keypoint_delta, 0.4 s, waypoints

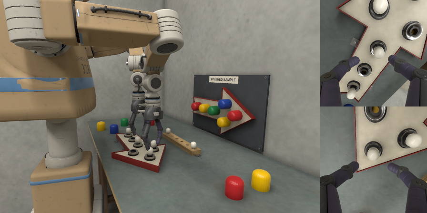R -27 265 727, 0 100 0, 51 0 86, 53, tips 0 -35 146, 0 34 146. L -96 256 880, 1 100 0, -54 0 -84, 53, tips 0 35 146, 0 -34 146. Base. Camera 351, 0 16 99, 100 0 0

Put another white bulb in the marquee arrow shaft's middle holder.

R565490470550500486448500513t500499500i500501501 L548488563551499486449499516t500501500i500499501 B500500500
